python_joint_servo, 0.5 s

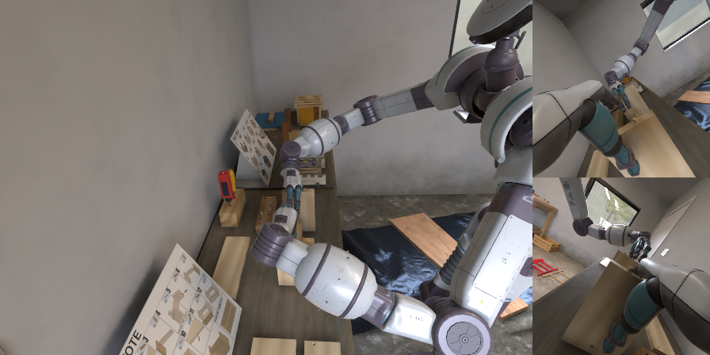R joints 64 49 -69 95 128 -50 -77, 615 -80 945, -1 46 -89, 0 89 46, 119, tips 22 -14 152, 30 128 154, 6 130 155. L joints 39 31 -15 96 98 -86 -62, 620 140 1013, 0 -47 -88, 1 88 -47, 119, tips 21 14 152, 30 -130 154, 6 -131 155. Torso joints 546. Base. Camera 531 980 1704, 15 -86 -49, -99 -12 -9
right.servo_j([1.110, 0.864, -1.204, 1.650, 2.235, -0.864, -1.343])
right.gripper.move(0.119)
right.move_thumb(0.022, -0.014, 0.152)
right.move_index(0.030, 0.128, 0.154)
right.move_middle(0.006, 0.130, 0.155)
left.servo_j([0.679, 0.539, -0.258, 1.681, 1.708, -1.502, -1.077])
left.gripper.move(0.119)
left.move_thumb(0.021, 0.014, 0.152)
left.move_index(0.030, -0.130, 0.154)
left.move_middle(0.006, -0.131, 0.155)
torso.move(0.546)
base.move(0.000, 0.000, 0.000)

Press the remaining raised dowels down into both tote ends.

right.servo_j([1.081, 0.848, -1.193, 1.617, 2.250, -0.871, -1.384])
right.move_thumb(0.021, -0.014, 0.152)
right.move_index(0.030, 0.130, 0.154)
left.servo_j([0.688, 0.537, -0.261, 1.676, 1.707, -1.503, -1.075])
left.move_thumb(0.022, 0.014, 0.151)
left.move_index(0.029, -0.130, 0.154)
left.move_middle(0.006, -0.130, 0.154)
torso.move(0.545)
